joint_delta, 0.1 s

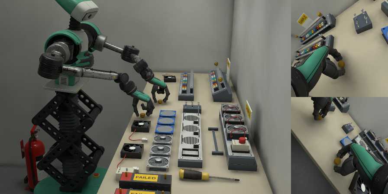R joints 87 87 -98 122 66 -39 23, 451 -298 881, 1 1 -100, 93 36 1, 35, tips 15 22 124, 23 72 126, 6 72 126, -10 40 66, -21 39 59. L joints 76 3 -83 81 32 -96 95, 522 -83 880, 0 0 -100, -93 -36 0, 35, tips 15 -22 124, 24 -71 125, 6 -72 125, -10 -40 66, -22 -39 59. Torso joints 257. Base. Camera 647 -1953 1509, -10 95 -31, 99 11 -1

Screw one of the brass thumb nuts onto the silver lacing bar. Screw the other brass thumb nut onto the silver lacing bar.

R500500500500499500501498t500502500i500497500m500498500r500500500l500500500 L500500500500500500500499t500498500i500502500m500502500r500500500l500500500
